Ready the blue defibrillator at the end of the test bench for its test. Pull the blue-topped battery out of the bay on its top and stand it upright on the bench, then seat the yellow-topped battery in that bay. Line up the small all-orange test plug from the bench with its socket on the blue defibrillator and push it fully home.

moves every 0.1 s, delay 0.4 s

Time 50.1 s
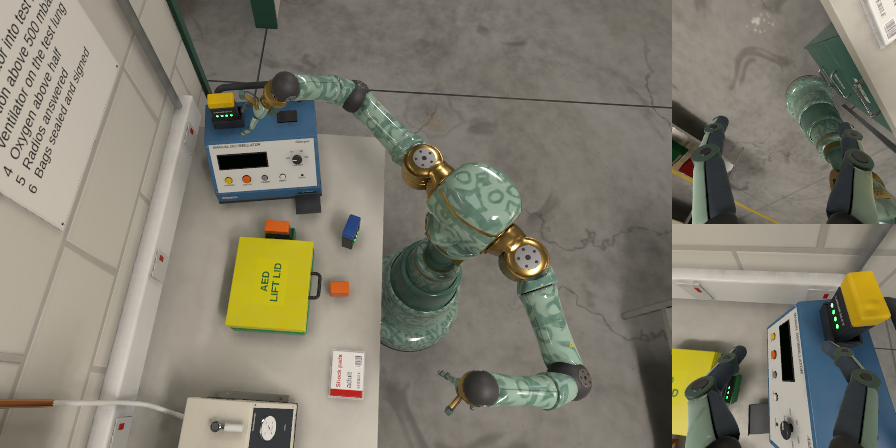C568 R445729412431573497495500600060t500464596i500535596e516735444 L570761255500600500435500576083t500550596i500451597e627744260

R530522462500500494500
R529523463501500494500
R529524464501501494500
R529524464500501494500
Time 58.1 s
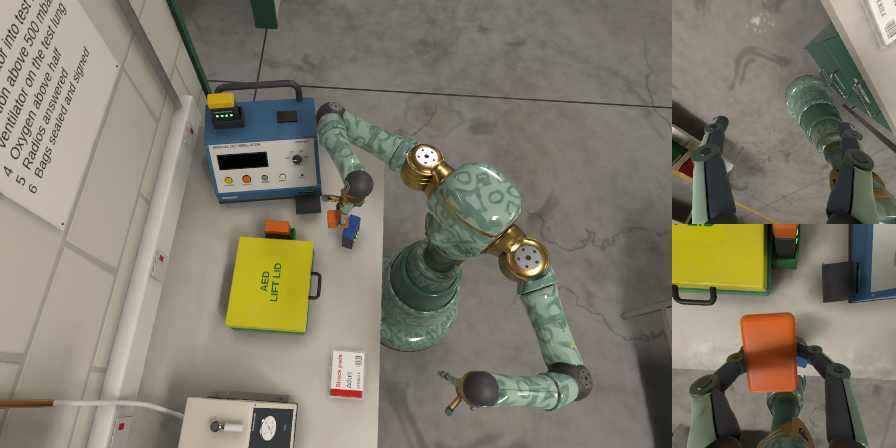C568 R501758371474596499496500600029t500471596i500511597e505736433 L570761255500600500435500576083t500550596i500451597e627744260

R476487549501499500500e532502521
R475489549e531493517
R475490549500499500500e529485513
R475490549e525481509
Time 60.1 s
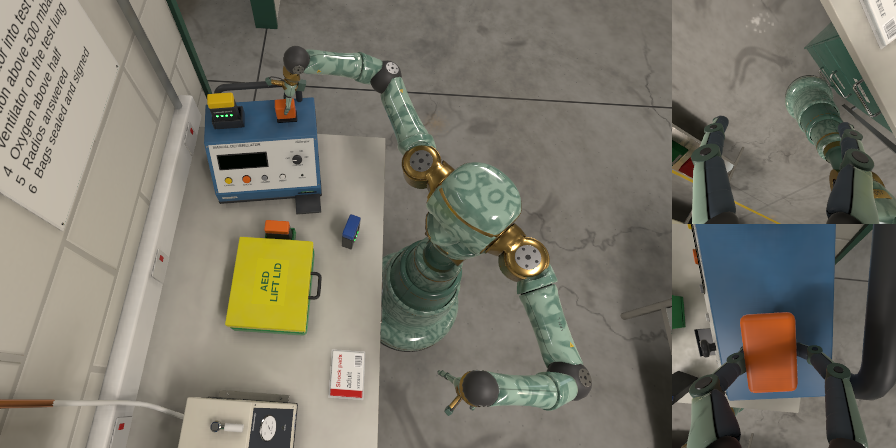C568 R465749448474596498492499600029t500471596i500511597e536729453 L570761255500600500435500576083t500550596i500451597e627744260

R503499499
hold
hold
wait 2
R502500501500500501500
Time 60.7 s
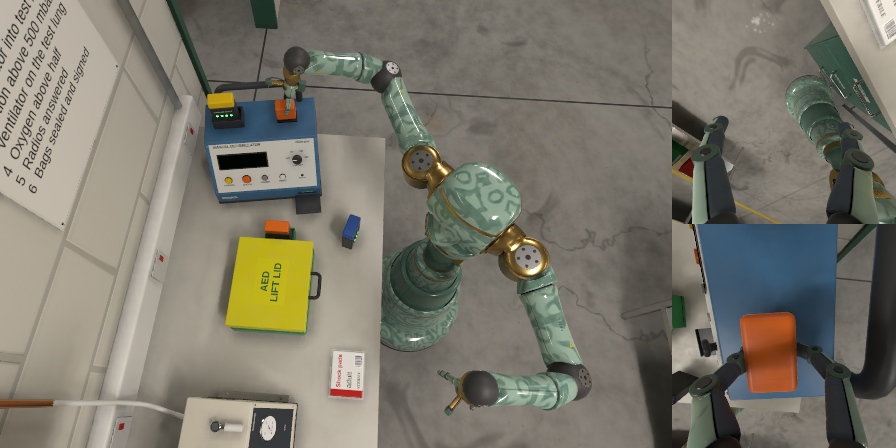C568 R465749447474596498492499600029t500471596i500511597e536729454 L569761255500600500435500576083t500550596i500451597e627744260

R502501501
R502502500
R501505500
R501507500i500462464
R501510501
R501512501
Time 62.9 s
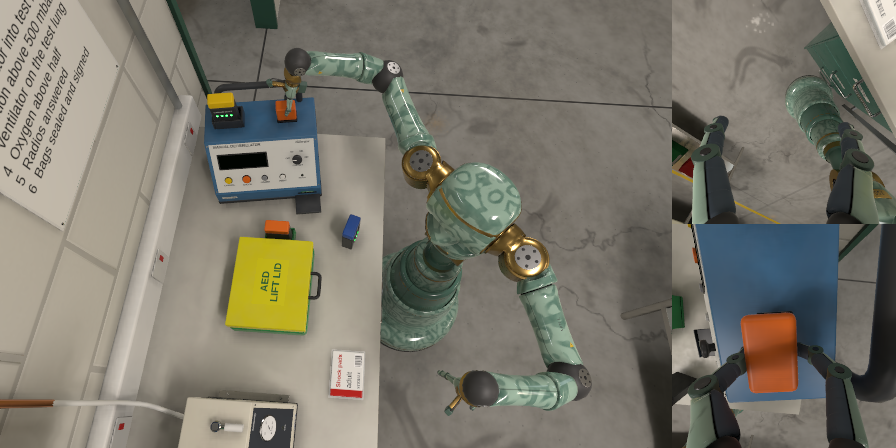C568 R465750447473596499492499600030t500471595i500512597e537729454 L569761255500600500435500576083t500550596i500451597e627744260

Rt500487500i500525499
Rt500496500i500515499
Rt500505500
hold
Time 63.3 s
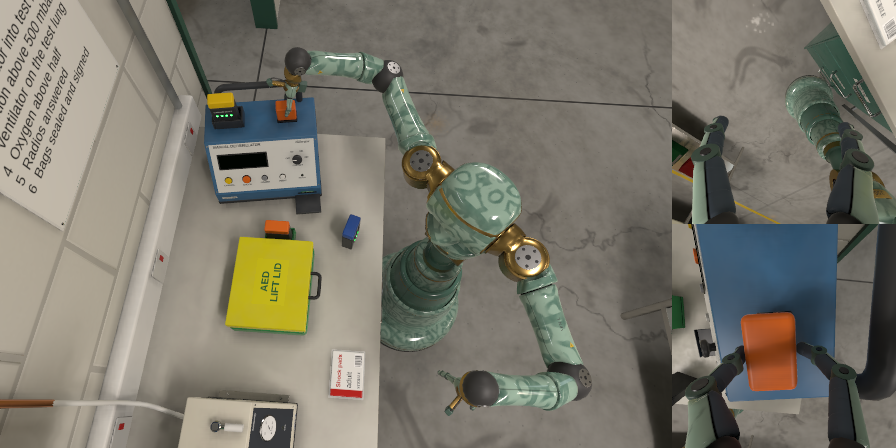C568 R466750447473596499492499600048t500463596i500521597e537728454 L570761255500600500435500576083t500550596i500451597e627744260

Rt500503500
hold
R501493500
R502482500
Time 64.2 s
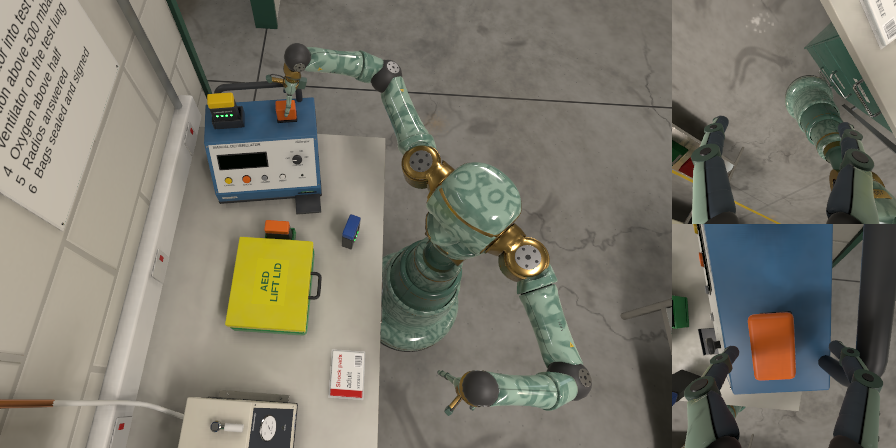C568 R466743448473596498492499600072t500458596i500541597e536727453 L569761255500600500435500576083t500550596i500451597e627744260

R525473502e521477496
R517483501e515486497
R508492501
hold
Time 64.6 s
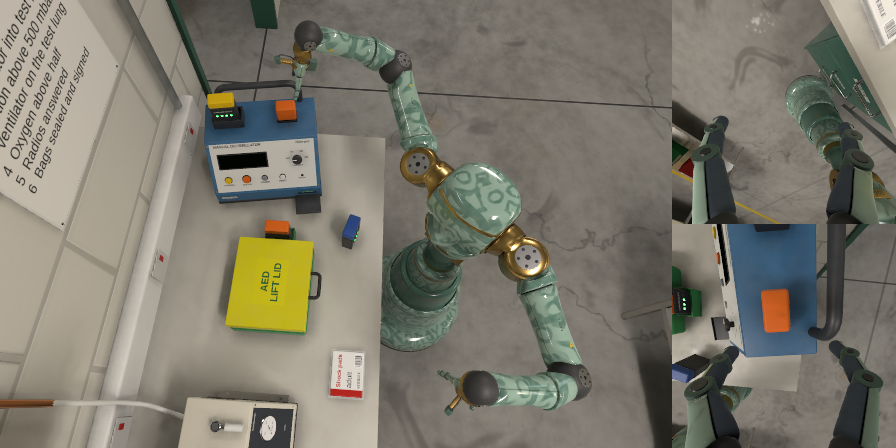C568 R476727448473596499492499600072t500458596i500541597e544715452 L570761255500600500435500576083t500550596i500451597e627744260

R501500501
hold
hold
hold
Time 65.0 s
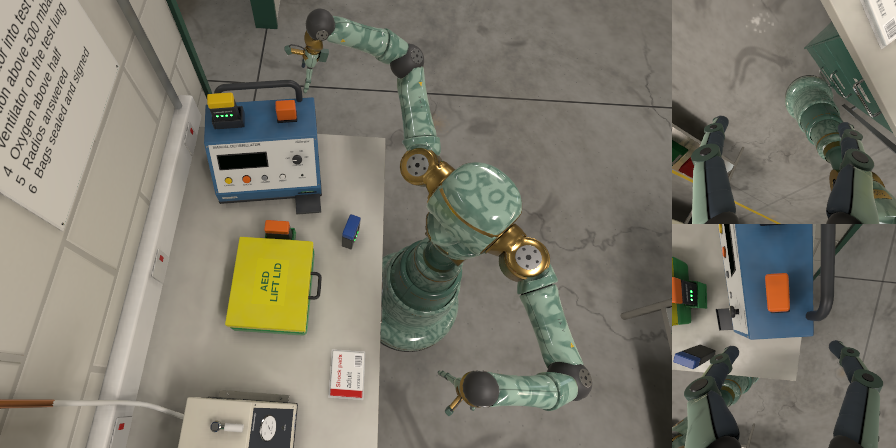C568 R480722448473596499492499600072t500458596i500541597e547711451 L570761255500600500435500576083t500550596i500451597e627744260

hold
hold
hold
hold
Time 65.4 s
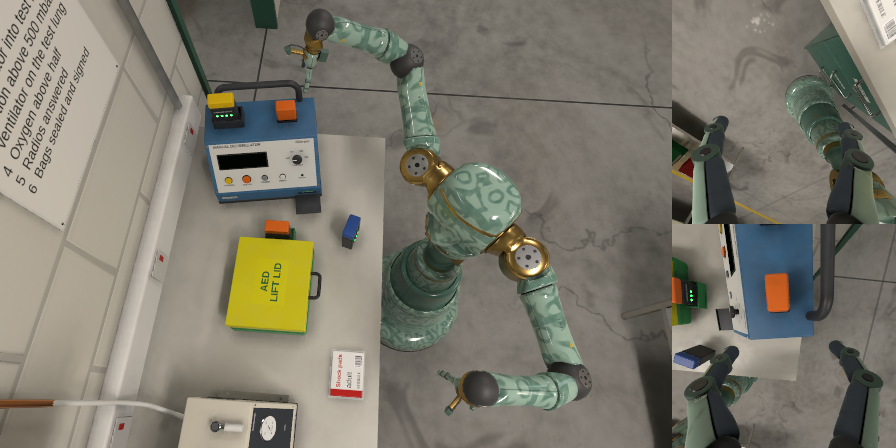C568 R480722448473596499492499600072t500458596i500541597e547712451 L570761255500600500435500576083t500550596i500451597e627744260

hold
hold
hold
hold
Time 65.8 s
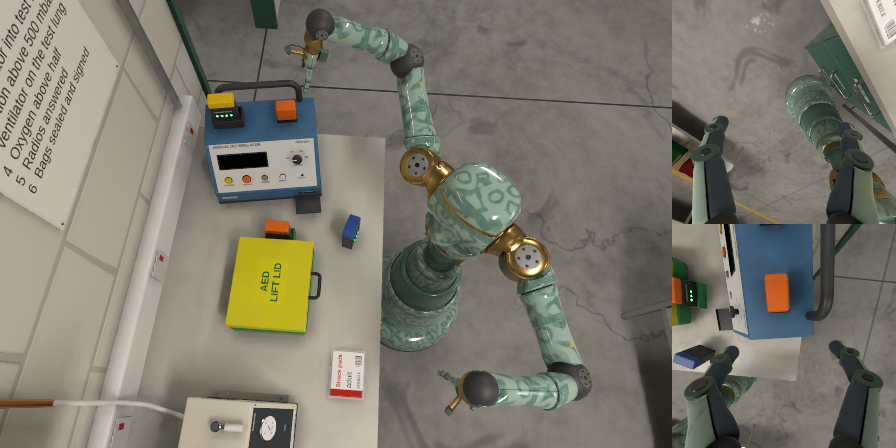C568 R480722448473596499492499600072t500458596i500541597e547712451 L570761255500600500435500576083t500550596i500451597e627744260

done
